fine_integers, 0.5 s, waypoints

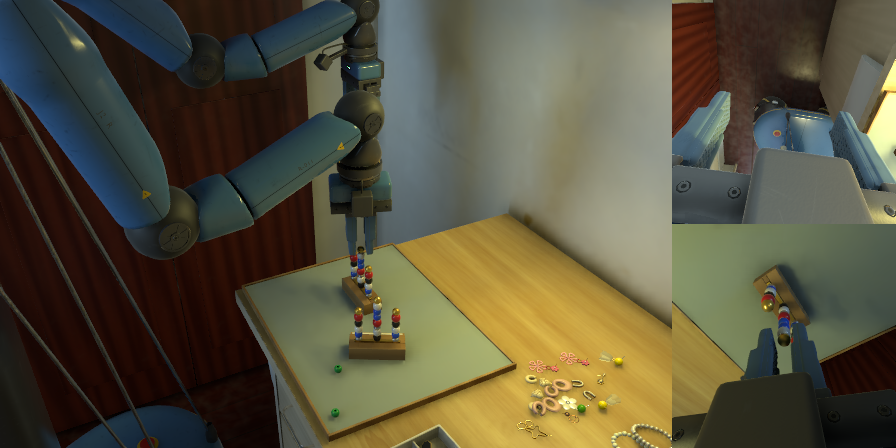R 495 -137 120, 0 0 -100, -95 32 0, 17. L 645 204 197, 0 0 -100, 0 -100 0, 94. Base. Camera 141 -957 695, 30 80 -51, 93 -37 -3
49467,-13683,12020,-18320,25512,-16,1697,64523,20380,19655,-31415,-5,10,9400,0,0,0

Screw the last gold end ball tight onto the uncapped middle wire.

49504,-13777,12068,-28747,12633,-13,1697,64521,20379,19654,-31416,-5,5,9400,-5,0,0
